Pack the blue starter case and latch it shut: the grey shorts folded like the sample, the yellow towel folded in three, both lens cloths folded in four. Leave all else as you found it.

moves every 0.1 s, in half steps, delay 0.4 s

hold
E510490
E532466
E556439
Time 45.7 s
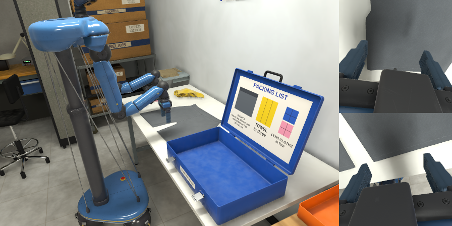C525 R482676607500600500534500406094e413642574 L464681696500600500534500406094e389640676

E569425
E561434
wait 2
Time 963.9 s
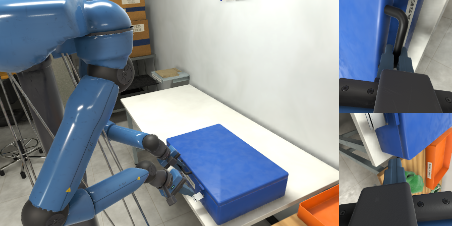C525 R509664424566570526565429526000e420600350 L502681482555580523426559468012e400621506

hold
hold
hold
hold
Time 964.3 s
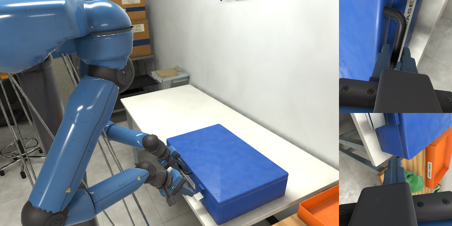C525 R509664424566570526565429526000e420600350 L502681482555581522426559468022e400621506

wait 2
R499502502 L496494500
R500506504501500498500 L492486499
R499514508502498496500 L486476497502500501500
R497520512502498496500 L481470494
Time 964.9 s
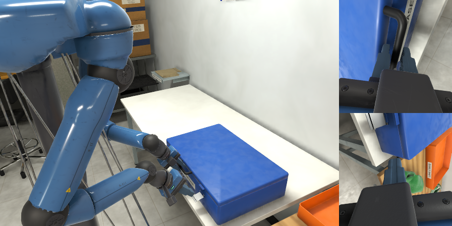C525 R509664424566570526565429526000e420600350 L502681482555581522426559468022e400621506

R496524516502496494500 L477476497503500499500
R496526516 L476486501502500494496
R493528517 L470496510504500491500
R492530519501500498500 L468504520505500489492
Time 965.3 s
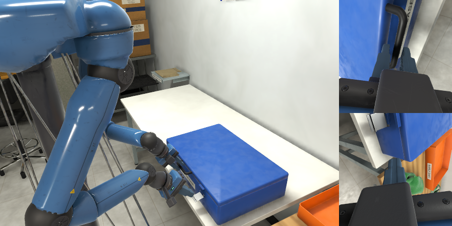C525 R509666425567569527564428526000e423601349 L500677481555581523426559469022e399621507

R493532517 L466512531505500487500
R494530515 L463516537506500485490
R493528517 L465516540506500485500
R491528516 L468516541505500487500
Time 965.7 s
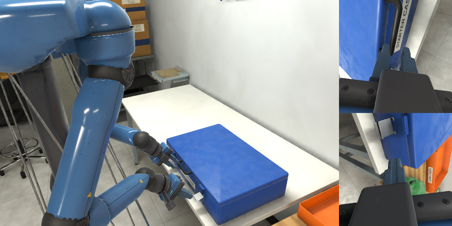C525 R508673429569567529562426526000e437604345 L493675483559576525429564470021e393618514

R494528515 L473520539503500493500
R495526513 L478522534502500496497
R497524514 L479522535
R497522512 L479524535501500498500
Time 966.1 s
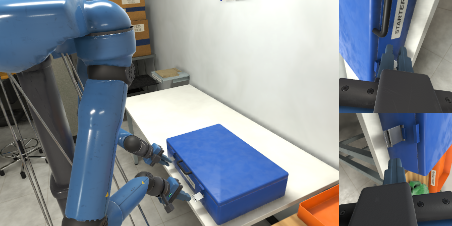C525 R506679432569567529561425526000e443606346 L486678491566569528436572473011e387615520

R497522512 L481526536
R497522512 L482528534500500500494
R499518513 L483526532
R500514511 L485524526
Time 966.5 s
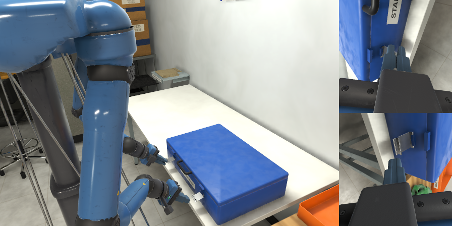C525 R505686436569567529561425526000e450610349 L480683500568567529438574474006e379610522

R500510506 L491516518
R500506504 L495510511
hold
hold
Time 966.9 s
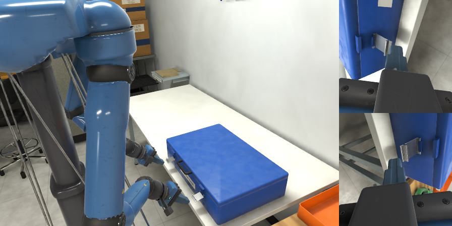C525 R505689438569567529561425526000e452611352 L477689506568567529438574474000e373609516

hold
hold
R500502500 L502500501
R502504501 L504502502
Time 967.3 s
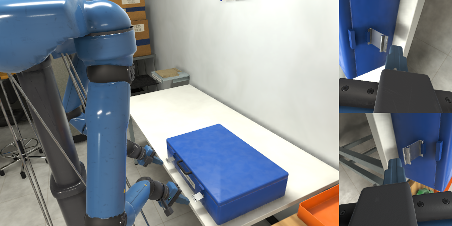C525 R505691439569567529562425526000e452612353 L476691508568567529438574474000e371609511

R506504502 L507506503
R509506504 L509508504
R511510505 L511508505
R511510505499500502500 L512510507
R511510505 L512510507
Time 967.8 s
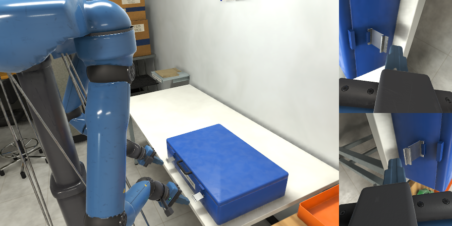C525 R506691439569567529561426526000e452612354 L476691508568567529438574474000e371609510

R513510505 L513510505
R515512506 L515512506
R515512506 L515512506
R511506505 L511508505
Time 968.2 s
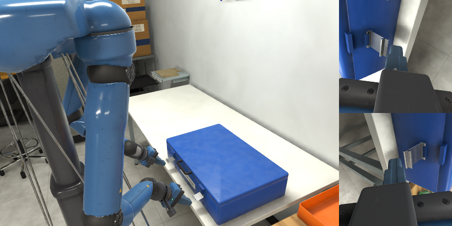C525 R508694440568567529562426526000e448614357 L479693510568567529438574474000e373611504

R506500502 L506500502
R500492500 L500490500
R498484499 L496482498
R496480498 L499480497
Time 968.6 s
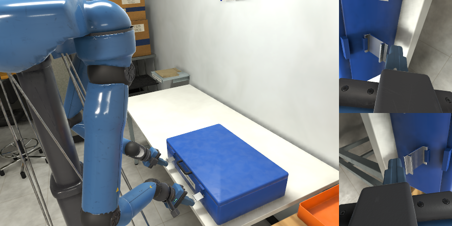C525 R511696442568567529562426526000e446615361 L482696511568567529438574474000e376613500

R498476499 L501478498
R502478501 L503478499
R505480504 L504480502
R507482505 L506482502
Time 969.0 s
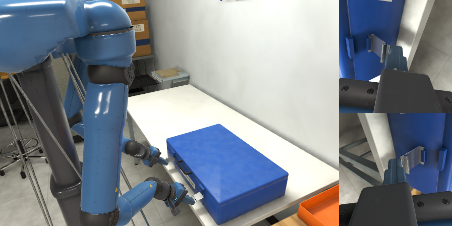C525 R511694441568568529562426526000e446615360 L482693511568567529438574474000e375612501

R509482506 L507482503
R509482504 L507482503
R509482504 L507484503
R509484504 L509484504
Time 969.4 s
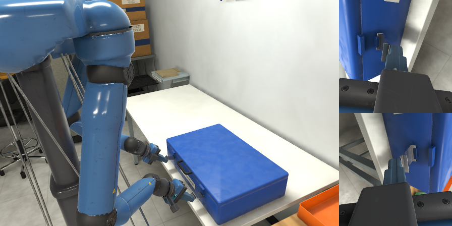C525 R511689441568568529562426526000e445614358 L482689511568567529438574474000e373611501

R509484504 L511484505
R511484505 L511486505
R513486505 L513486505
R515488506 L515488506
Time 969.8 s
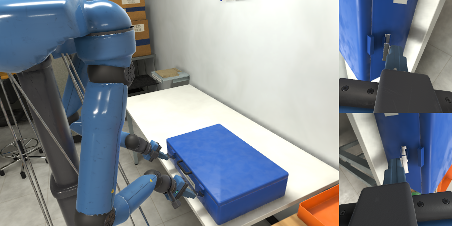C525 R513685442568568529562426526000e444613358 L484685511568567529438574474000e372611500

R515492506 L513490505
R513494505 L513492505
R511494505 L513494505
R509496504 L509496504
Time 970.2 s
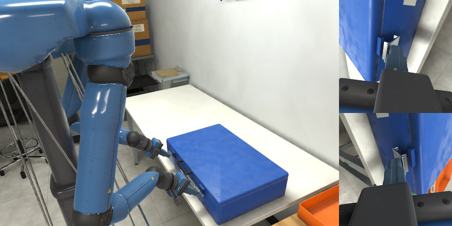C525 R515682443568567529562426526000e441614360 L487682512568567529438574474000e373611497

R506498502 L506498502
hold
hold
hold
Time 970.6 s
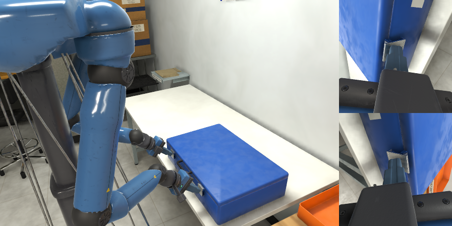C525 R518681444568567529562426526000e440614362 L489681513568567529438574474000e374612496

hold
R501502503
hold
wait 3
R504500502 L506498502
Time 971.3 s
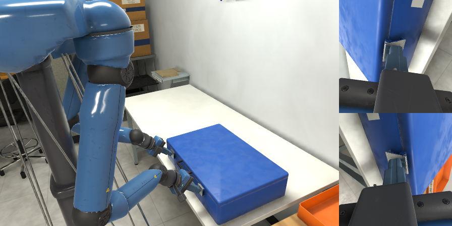C525 R518681445568567529562426526000e440615362 L489681513568567529438574474000e374612496

L507498503
R506500502
hold
R506500502
hold
L506500502
hold
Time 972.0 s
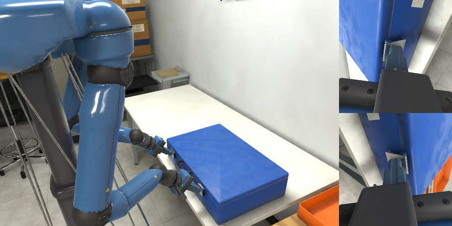C525 R518681445568567529562426526000e440615363 L489680514568567529438574474000e375612495

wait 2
R500498500 L501498498
R494496498 L493494495
R487492495 L483488489
R479488489 L475486481500500500510
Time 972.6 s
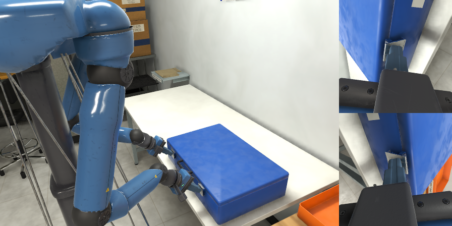C525 R519680445568567529562426526000e440615363 L489680514568567529438574474000e375612495

R475488488501500498500 L477484476499500502506
R477490488 L489482474498500504508
R480490485 L499482470497500507500
R485494483 L508482464495500511511
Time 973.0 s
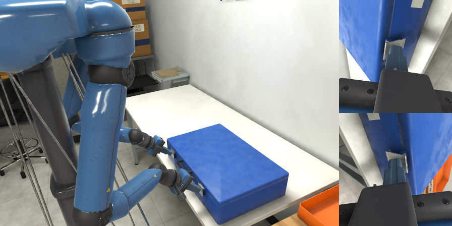C525 R517679444568567529562426526000e441613359 L487679512568567529438574474000e371610500

R488496482 L512482460495500511500
R490496483 L514486454495500511513
R492496484 L515490452495500513500
R493498486 L515492452495500513516
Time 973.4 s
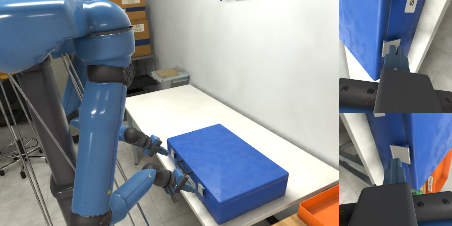C525 R512677441569567529562426526000e443611354 L485675505566570528435571473002e373610509

R496498494 L516496455497500507500
L519498458
L523502464499500502500
L525504465499500502503
